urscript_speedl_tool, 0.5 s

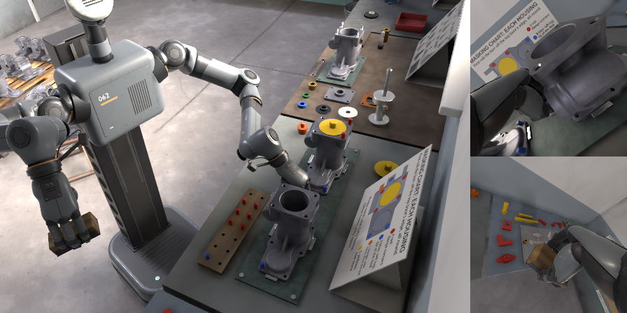R -379 659 516, 0 100 -1, 41 0 -91, 42, tips 16 15 124, 26 73 124, 6 73 124, -15 73 121. L 127 951 822, 6 99 -12, -82 12 55, 1, tips 17 -38 122, 24 -56 124, 6 -56 123, -14 -42 57. Base. Camera 1040, -5 67 74, 100 7 0

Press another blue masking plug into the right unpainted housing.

speedl(in_tool([0.000, 0.000, 0.000, 0.00, 0.00, 0.00]), a=5) # right
rq_move(184) # right
set_thumb([0.000, 0.000, 0.000]) # right
set_index([0.000, 0.000, 0.000]) # right
set_middle([0.000, 0.000, 0.000]) # right
set_ring([0.000, 0.000, 0.000]) # right
speedl(in_tool([0.003, -0.004, -0.046, 0.00, 0.00, 0.00]), a=5) # left
rq_move(255) # left
set_thumb([0.000, 0.000, 0.000]) # left
set_index([0.000, 0.000, 0.000]) # left
set_middle([0.000, 0.000, 0.000]) # left
set_ring([0.000, 0.000, 0.000]) # left
set_base([0.000, 0.000, 0.000])
